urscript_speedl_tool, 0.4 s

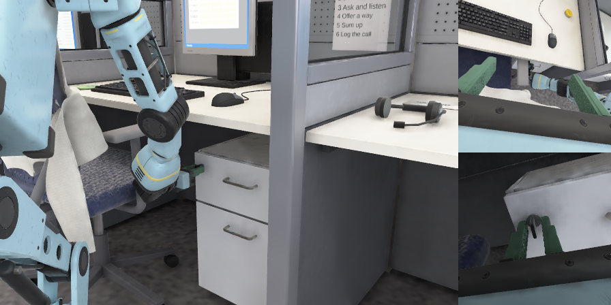R -107 428 1272, 63 0 78, 78 -1 -63, 22. L -489 -198 1129, 67 63 39, 66 -26 -71, 110. Camera 530, 0 28 96, 100 1 0

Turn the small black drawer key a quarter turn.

speedl(in_tool([0.001, -0.003, 0.006, -0.01, 0.00, 0.00]), a=5) # right
rq_move(255) # right
speedl(in_tool([0.000, 0.000, 0.000, 0.00, 0.00, 0.00]), a=5) # left
rq_move(0) # left
